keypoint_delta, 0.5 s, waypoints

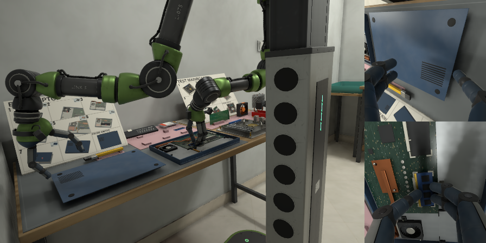R 30 314 942, -6 99 8, 59 11 -80, 13, tips 0 -14 145, 12 16 147, -12 16 147. L -377 245 647, 38 88 28, -70 48 -53, 96, tips 0 57 145, 12 -56 146, -12 -55 146. Base. Camera 343, -2 24 97, 100 9 0

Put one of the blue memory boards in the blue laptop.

R500500500495500505504502494t500495500i500501500m500502500 L500500500497502498503498503t500500500i500500500m500499500 B500500500
